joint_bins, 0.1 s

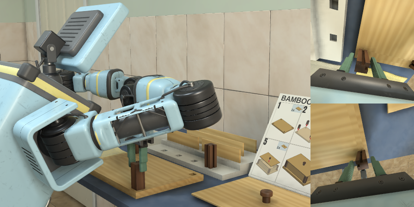R joints 147 47 -96 139 -72 85 -89, 338 -168 95, 0 0 -100, 1 -100 0, 50. L joints 136 35 -97 96 100 -88 -29, 546 163 72, 0 -1 -100, -100 0 0, 50. Torso joints 293. Base. Camera -349 -1274 503, 56 81 -17, 82 -57 -2

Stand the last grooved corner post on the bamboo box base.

132 127 133 121 136 134 123 115 129 128 129 127 129 127 128 115 128 128 128 128
